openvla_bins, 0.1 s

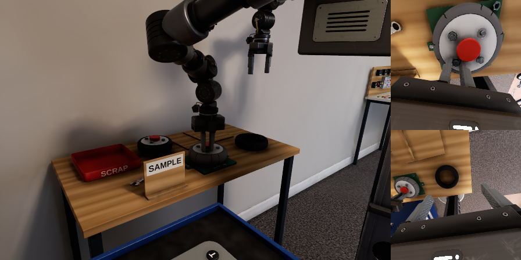R 285 -264 1116, -1 95 30, 76 -19 62, 110. L 44 67 915, -1 95 31, 96 -8 28, 19. Base. Camera 1255, 1 -95 -30

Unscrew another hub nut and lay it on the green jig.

128 128 128 128 128 128 255 128 128 128 128 168 141 64 128 128 128
